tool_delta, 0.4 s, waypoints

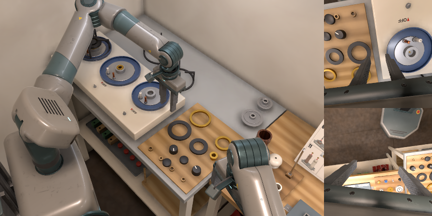R 175 861 377, 0 100 0, -44 0 90, 128. L 23 1032 888, -1 100 1, -67 -1 74, 45. Base. Camera 1135, 0 77 64, 100 0 0

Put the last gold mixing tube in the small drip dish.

R500500500500500500500 L501331514501500500500 B500500500
